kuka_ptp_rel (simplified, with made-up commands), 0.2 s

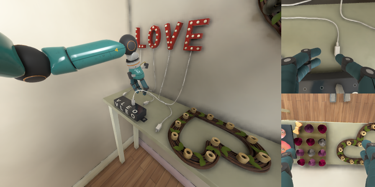R joints 79 64 -58 116 94 -96 -21, 396 -191 242, 0 0 -100, 0 100 0, 126, tips 0 -75 146, 12 74 147, -12 74 147. L joints 39 49 -22 89 -127 85 -76, 533 338 74, 27 -7 -96, -19 -98 2, 28, tips 0 23 145, 12 -22 147, -12 -22 146. Torso joints 487. Base. Head 39 29. Camera 179 57 310, 68 55 -48, 63 -78 0

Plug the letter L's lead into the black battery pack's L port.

L: PTP_REL {A1 6.44, A2 -4.05, A3 -4.48, A4 -9.49, A5 0.59, A6 4.61, A7 -0.88}
L: GRIP(28.6)
